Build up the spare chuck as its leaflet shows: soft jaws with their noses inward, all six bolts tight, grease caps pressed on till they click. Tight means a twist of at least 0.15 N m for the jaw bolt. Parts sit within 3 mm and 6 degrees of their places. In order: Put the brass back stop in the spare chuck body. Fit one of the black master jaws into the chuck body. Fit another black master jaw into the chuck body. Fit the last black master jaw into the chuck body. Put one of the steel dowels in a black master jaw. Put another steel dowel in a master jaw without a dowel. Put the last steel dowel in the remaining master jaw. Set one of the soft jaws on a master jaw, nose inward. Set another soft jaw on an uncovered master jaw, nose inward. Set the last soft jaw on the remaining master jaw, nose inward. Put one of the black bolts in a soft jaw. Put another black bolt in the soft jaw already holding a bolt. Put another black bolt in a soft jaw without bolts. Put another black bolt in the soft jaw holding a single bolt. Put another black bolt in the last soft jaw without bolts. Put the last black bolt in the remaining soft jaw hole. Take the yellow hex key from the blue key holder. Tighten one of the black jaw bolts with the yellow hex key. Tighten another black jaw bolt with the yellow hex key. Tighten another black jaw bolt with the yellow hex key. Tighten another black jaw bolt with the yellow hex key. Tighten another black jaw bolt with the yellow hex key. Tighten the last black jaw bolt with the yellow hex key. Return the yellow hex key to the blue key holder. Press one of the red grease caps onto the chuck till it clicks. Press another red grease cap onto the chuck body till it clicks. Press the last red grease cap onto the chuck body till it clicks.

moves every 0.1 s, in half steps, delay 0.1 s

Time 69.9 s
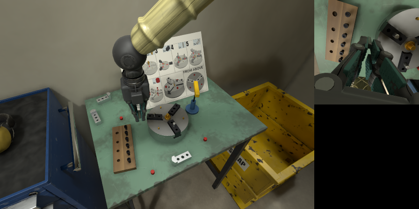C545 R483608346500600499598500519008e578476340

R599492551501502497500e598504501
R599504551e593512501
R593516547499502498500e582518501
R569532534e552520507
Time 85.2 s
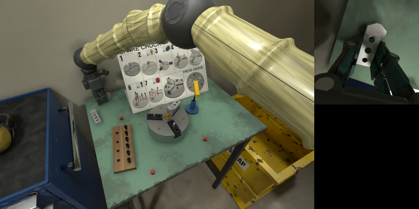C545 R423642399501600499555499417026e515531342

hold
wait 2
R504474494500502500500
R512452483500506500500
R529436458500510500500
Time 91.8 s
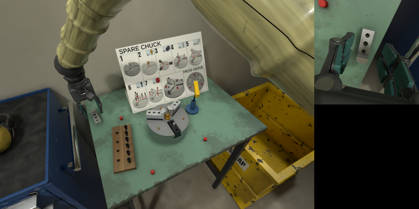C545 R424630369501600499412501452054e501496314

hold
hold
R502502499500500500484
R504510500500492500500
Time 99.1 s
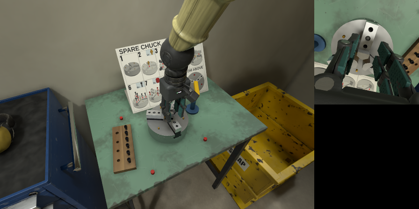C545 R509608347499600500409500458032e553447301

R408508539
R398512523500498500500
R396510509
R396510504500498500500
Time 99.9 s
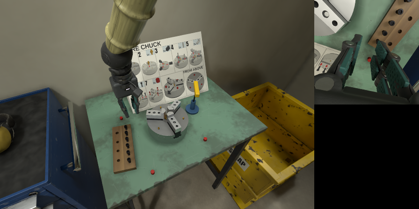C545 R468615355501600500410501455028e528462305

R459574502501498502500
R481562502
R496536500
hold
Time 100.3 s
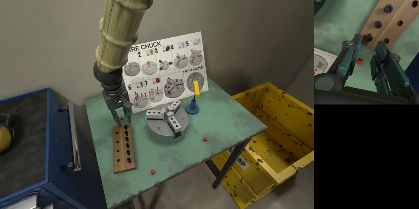C545 R460629356501600500411501455028e517474310

hold
hold
R500518500
R499532503
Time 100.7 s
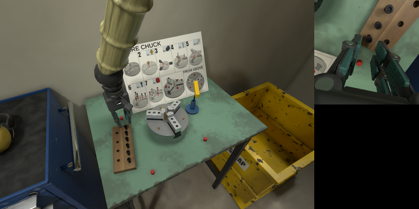C545 R460630356500600500411500454028e516475310

R499528503
R500514500
hold
hold
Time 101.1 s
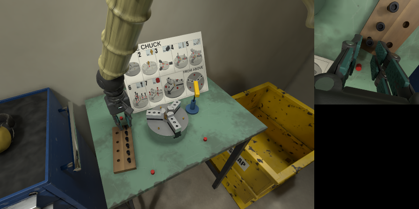C545 R460635356500600500411500454028e514478312

R500500500500500500472
hold
hold
hold
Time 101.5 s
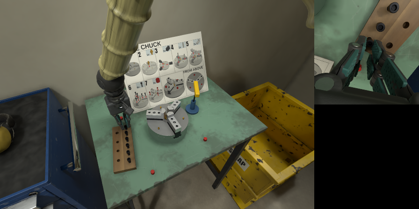C545 R460635356500600500411500454012e514478312

hold
hold
R500478500500498500500
R502454499500494500500e528472498
R506424499500478500500e549454497
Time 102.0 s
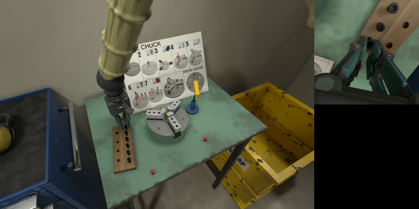C545 R460634356500600500411500454011e515477311

R513406499500460500500
R527398501500446500500
R544406499499436498500
R569430501499430498500
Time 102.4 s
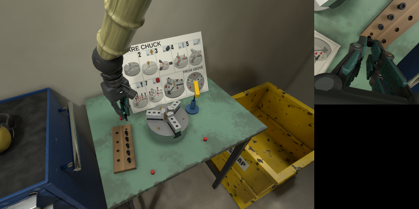C545 R463615356500600500427500432011e528465311

R590458500499430498500
R602484501499434498500
R602504501499442498500
R580520500499458498500
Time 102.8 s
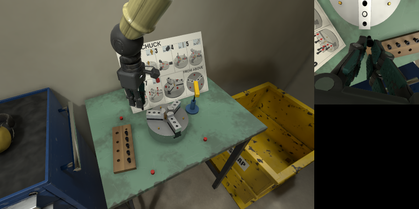C545 R481604356500600500470500405011e552457316

R550528499500476500500
R522520499499488498500
hold
R500500500
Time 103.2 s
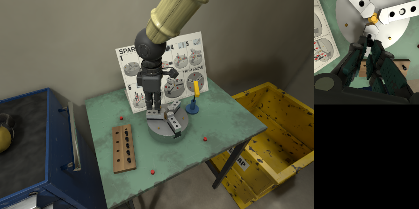C545 R493609356500600499491499400011e563458321

hold
hold
R500504500
R499508498
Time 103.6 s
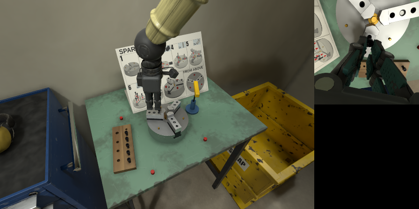C545 R493609356500600499491499400011e563459321

R499510498501502502500
R500510500
R502510499
R502510499
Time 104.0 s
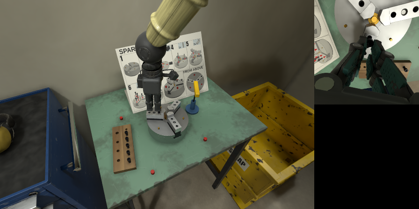C545 R493611356500600499491499400011e562459321

R499510498
R497510499
R498512501
R500512500
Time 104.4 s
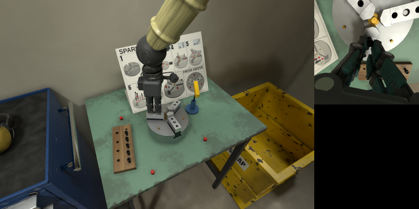C545 R493613356500600499491499400011e560460322

R500510500
R499510498
R499510498
hold
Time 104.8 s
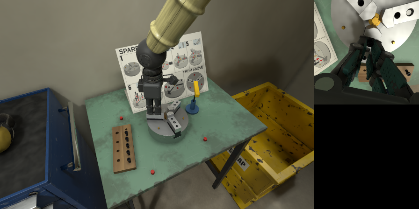C545 R493616356500600499491499400011e559462323

R500500500
hold
hold
hold
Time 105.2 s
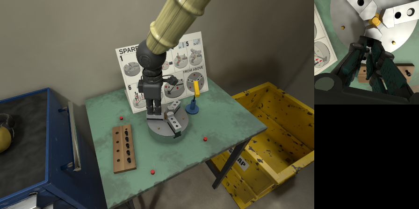C545 R493616356500600499491499400011e559462323

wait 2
R501500497500500500510
R501500497500500500507
R500498500
hold
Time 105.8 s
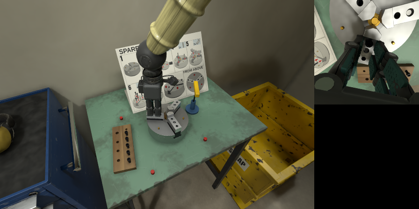C545 R493616356500600499491499400020e559462323

R500494500
R499480498
R489468496500504500500
R462472489500516500500
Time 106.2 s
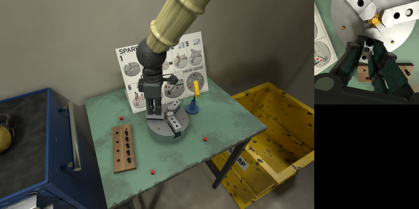C545 R493614356500600499491499400019e560461322

R432484481500528500509
R414500476499540498500
R411512475499548498500
R414526476500554500500
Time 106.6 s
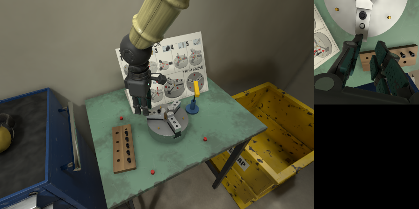C545 R481611353500600499471499404028e549459316

R424542478501554502500
R439562482501550502500
R456570490500542500500
R478562495500530500500
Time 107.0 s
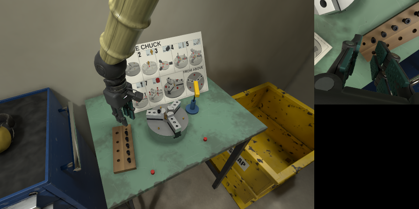C545 R464620348500600500437500423028e527466309

R493544499501518502500
R500522500
hold
hold
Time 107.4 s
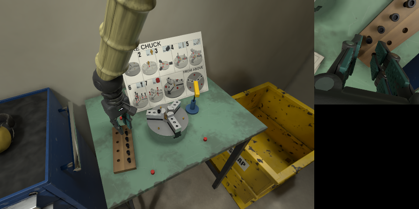C545 R461630347501600500425500433028e518472309

R500514500
R499530498
R499528498
R498514501
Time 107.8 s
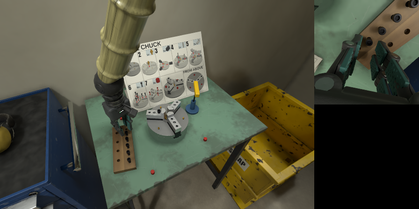C545 R461633347500600500426500433028e517474310

R500504500
hold
R500500500500500500472
hold
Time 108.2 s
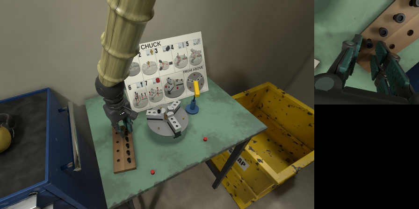C545 R461635347500600500426500433028e516475311

hold
hold
hold
hold
R499480498
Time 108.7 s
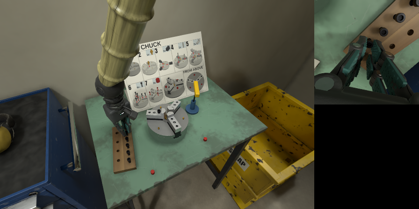C545 R461635348500600500426500433012e516475311

R502458499
R504432500
R507416501e545450483
R516408506500502500500
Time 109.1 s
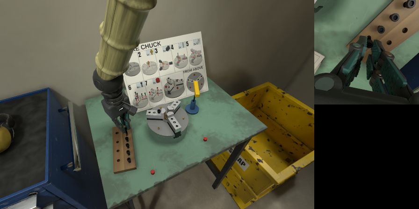C545 R461627348500600500426500433012e519470308

R527410511497504499500
R548426522497504499500
R564446534
R579474541500502500500
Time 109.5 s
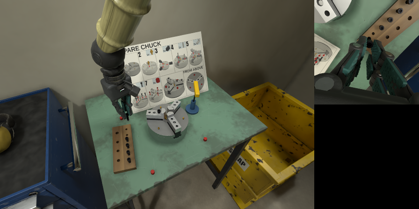C545 R468608350500600500424500435012e532459305

R583500541
R563516530
R540524519501502497500
R515516508
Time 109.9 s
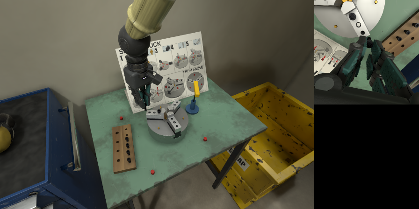C545 R484606358499600499424499435012e544456309

hold
hold
R502500499
hold
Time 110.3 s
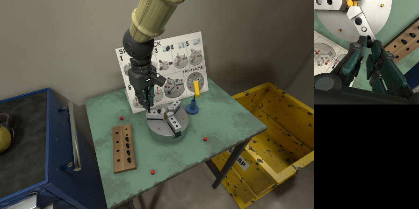C545 R486608359501600500423500436012e543456310

R500504500
R500508500503500501500
R500510500
R500512500
